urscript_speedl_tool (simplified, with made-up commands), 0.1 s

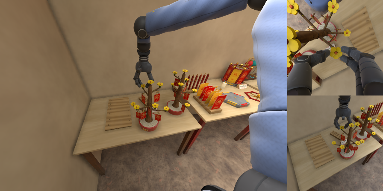R -1 363 610, -1 100 1, -91 -1 41, 30, tips 0 -26 176, 15 26 178, -15 26 178. Base. Head -12 37. Camera 727, 0 60 80, 100 0 0

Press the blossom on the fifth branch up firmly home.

speedl(in_tool([0.000, 0.000, 0.000, 0.03, -0.01, -0.07]), a=5)
rq_move(230)
set_thumb([0.000, 0.000, 0.000])
set_index([0.000, 0.000, 0.000])
set_middle([0.000, 0.000, 0.000])
set_base([0.000, 0.000, 0.00])
set_head([0.00, 0.00])
